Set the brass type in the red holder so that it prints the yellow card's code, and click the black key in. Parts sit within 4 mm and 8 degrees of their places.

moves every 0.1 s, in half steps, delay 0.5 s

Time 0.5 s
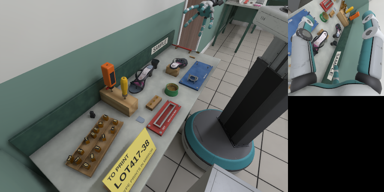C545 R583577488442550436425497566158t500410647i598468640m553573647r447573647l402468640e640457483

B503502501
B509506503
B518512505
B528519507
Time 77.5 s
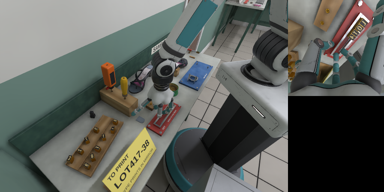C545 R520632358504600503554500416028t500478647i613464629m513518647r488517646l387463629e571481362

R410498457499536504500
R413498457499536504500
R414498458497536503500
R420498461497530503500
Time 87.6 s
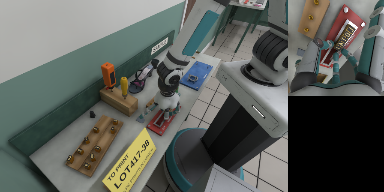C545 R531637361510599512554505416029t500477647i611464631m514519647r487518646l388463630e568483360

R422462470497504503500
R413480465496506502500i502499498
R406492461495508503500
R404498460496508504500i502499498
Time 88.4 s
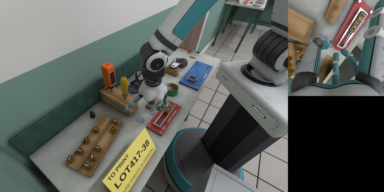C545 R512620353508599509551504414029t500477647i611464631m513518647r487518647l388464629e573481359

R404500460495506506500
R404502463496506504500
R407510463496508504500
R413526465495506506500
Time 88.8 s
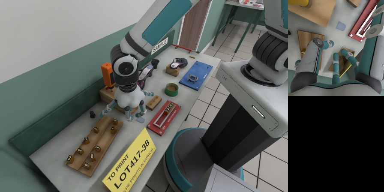C545 R490620344506600506546503411029t500477647i613463629m513518647r487518647l388464629e561489355

R422540468496506504500
R438546474496504504500
R457542483
R475524491499502504500
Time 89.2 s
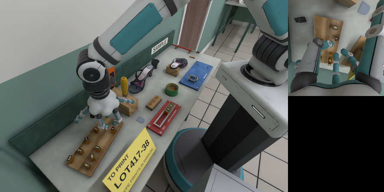C545 R468620334504600504541502409029t500477647i613463629m513518647r487518647l388464629e550502351

R491510498
R499502501
hold
hold
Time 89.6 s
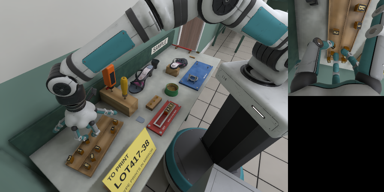C545 R451628327502600501537500407029t500477647i613463629m513518647r487518647l388464629e539520348

R501498501
hold
hold
R503498500
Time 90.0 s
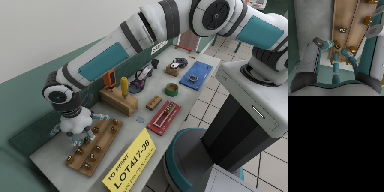C545 R447632325500600500537500407029t500477647i613463629m513518647r487518647l388464629e537525347

R504502498500502500500
R505508497
R507514498
R504518501
R501516501
R501510501
R503504503
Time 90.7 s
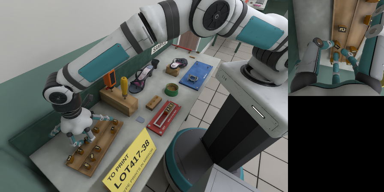C545 R447633325500600500536500407029t500477647i613463629m513518647r487518647l388464629e537525347

hold
hold
hold
Rt500504500m498497500r503497500
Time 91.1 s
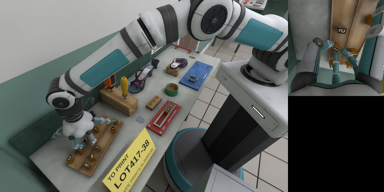C545 R448637324500600500536500407029t500477647i613463629m513518647r487518647l388464629e536527346

R501498501t500505500m497496500r503495500
Rt500505500m497496500r503495500
Rt500505500m497496500r504495500
Rt500505500m497496500r504495500
Rt500501499m499499499r501498499
Rt500503498i498501502m498497498r502498498l502501502
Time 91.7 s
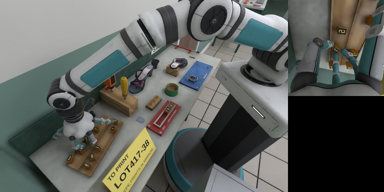C545 R448637324500600500536500407028t500478647i613463629m513518647r487517647l388464629e536527346

Ri497501503l505501504
Ri496501503l506502505
R501494501i497501503l505502504
R503482503
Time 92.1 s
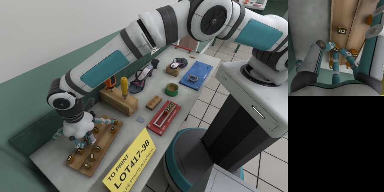C545 R448637324500600500536500407018t500483647i613463629m511515648r490513648l388464629e536527346

R503468503i497501503l502501502
R510452507i499501501
R520438510
R536430516499496499500
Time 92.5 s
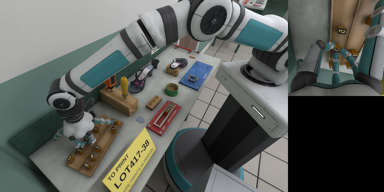C545 R448637324500600500536500407017t500483647i610464632m511514647r491512647l391465633e536527346

R552432523499494499500
R567444530500494500500
R580460534500492500500
R587476538501492499500
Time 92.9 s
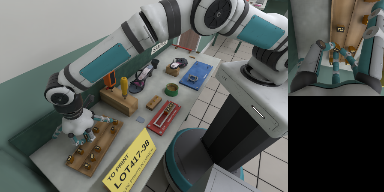C545 R449631325500600500536500407017t500483647i608465634m511514647r491512647l394466635e538523347

R589488539501492499500
R590496537500492497500
R591498539499492499500
R590498540500492500500
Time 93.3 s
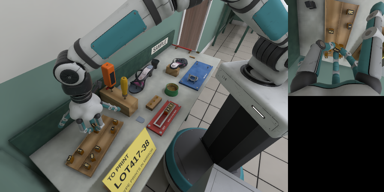C545 R460618329500600500539500408017t500483647i607466635m511514647r491512647l395466636e547505350

R590498540501490499500
R590502537501490499500m498496498r501500500l501500500
R590510537500492500500
R590524537499492499500
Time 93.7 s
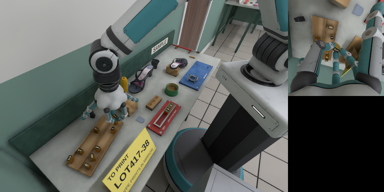C545 R479615337500600500545500411017t500483647i606466635m511514647r491512647l395466636e559491354

R589540539500492497500
R583552536501492499500
R575556533500492500500
R562550526500494500500
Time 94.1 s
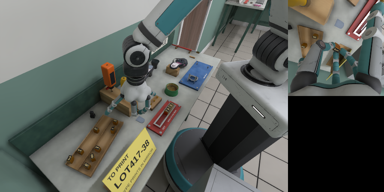C545 R499615346500600500551500414017t500483647i606466635m511514647r491512647l395466636e572481358

R546540520
R529524513500498500500
R515510508
hold
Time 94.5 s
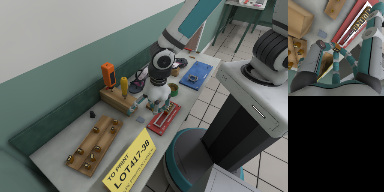C545 R519624354500600500556500417017t500483647i606466635m511514647r491512647l396466636e577478361

R503500503
hold
hold
hold
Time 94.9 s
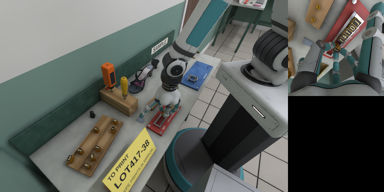C545 R529633358500600500559500419017t500483647i606466635m511514647r491512647l396466636e575479363

hold
R503498503
R503498503500498500500
R504498504500496500500
R505498507500496500500
R505498507
R504500504500498500500
R503504503
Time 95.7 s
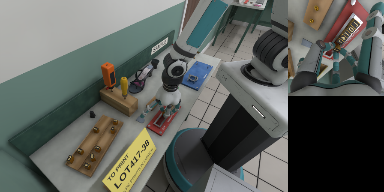C545 R530633358500600500559500419017t500483647i607466635m511514647r491512647l396466636e574479363

R501506501
R501510501
R501512501
R503510503
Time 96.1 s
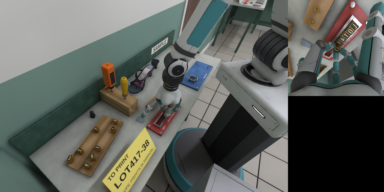C545 R530633359500600500561500421017t500483647i607466635m511514647r491512647l396466636e575479363

R503508503
R503504503
hold
hold
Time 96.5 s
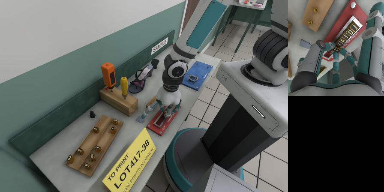C545 R531635359500600500562500421017t500483647i607466635m511514647r491512647l396466636e573480363

R501500501
hold
R501498501
Rt500501500i501500499m498498499
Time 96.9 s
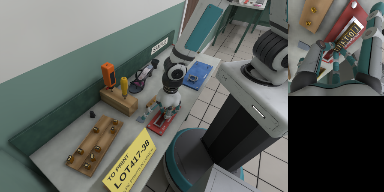C545 R531637360500600500562500421017t500483647i606466635m511514647r491512647l396466636e571481363

Rt500501500i501500500m499500500r500500499
Rt500499500m500501500r500501500
Ri501500499m501501500r499501500
Rt500499499r499501500
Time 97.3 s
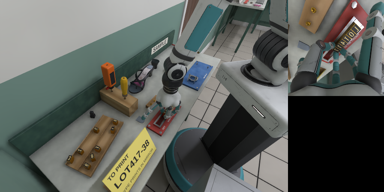C545 R531637360500600500562500421017t500483647i606466635m511514647r491512647l396466636e571481363

Rt500498499m501501499r499502500
Rt500495500m503504500r497504500
Rt500496500i503498497m502503500r496505500l496499497
Rt500498500i505498496m501502500r497504500l494498496
Ri505498496l494498496
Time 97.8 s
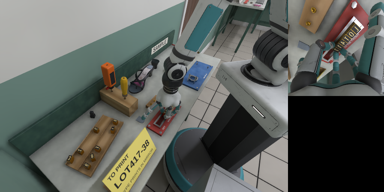C545 R531637360500600500562500421019t500482647i606466635m512515647r491513647l396466636e571481363

Rl495498496
R501496501i502499498
R501488501
R500476500
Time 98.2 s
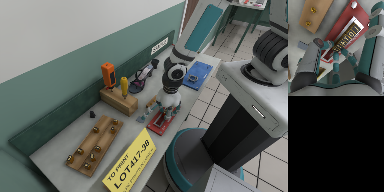C545 R531637360500600500562500421028t500478647i608465634m514518647r488517647l394466635e571481363

R491462492500502500500
R478450483
R462448471500504500500
R444450461500506500500
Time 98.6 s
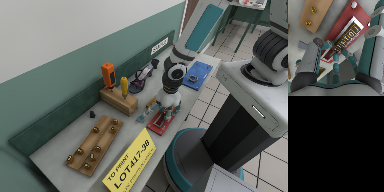C545 R531637360500600500562500421029t500478646i612464630m513518647r487518647l388464630e571481363

R429458453500508500500
R421470451500510500500
R417482455500512500500
R420492463500512500500
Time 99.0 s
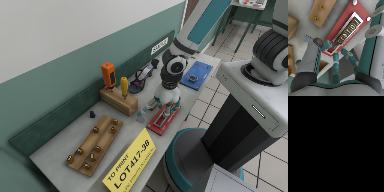C545 R527628357500600500561500420029t500478646i612463630m513518647r487518647l388463630e577478362

R423498469499512501500
R426498472499512501500
R426498474499512501500
R426502477499512501500
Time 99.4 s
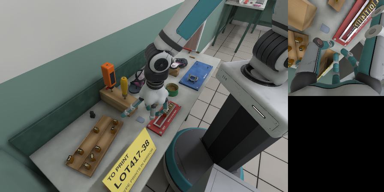C545 R511620346500600501555500416029t500478646i612463630m513518647r487518647l388463630e576479359

R431508481499512501500
R438516488499512501500
R449528497499512501500
R462538506499510501500
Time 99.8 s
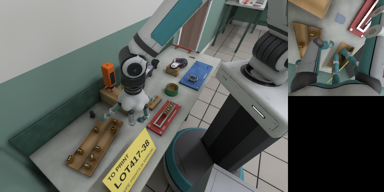C545 R493620338501600501547500412029t500478646i612463630m513518647r487518647l388463630e566485355

R474540514500508500500
R485534516500506500500
R494524513
R500510508
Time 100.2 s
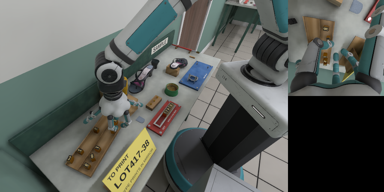C545 R478623334501600500538500408029t500478646i612463630m513518647r487518647l388463630e556494352

R502502504
hold
hold
hold
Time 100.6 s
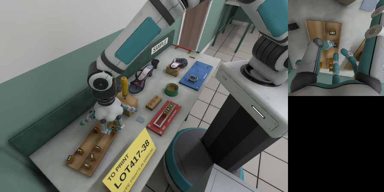C545 R473631337501600500533500406029t500478646i612463630m513518647r487518647l388463630e549502352

R503500503
R504504501
R506510500
R506516500
R504518501
R501516501
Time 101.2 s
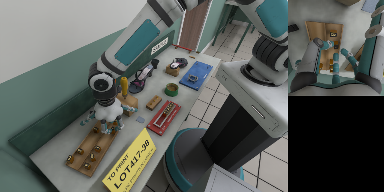C545 R473632337501600500533500406029t500478646i612463630m513518647r487518647l388463630e548503353

R500510503
R501504501
R501500501
hold
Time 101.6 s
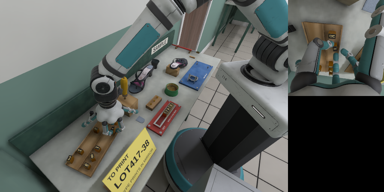C545 R473635337501600500533500406029t500478646i612463630m513518647r487518647l388463630e547504352

hold
Rt500503500m498497500r502497500
Rt500505500m497496500r503495500
Rm497496500r503495500
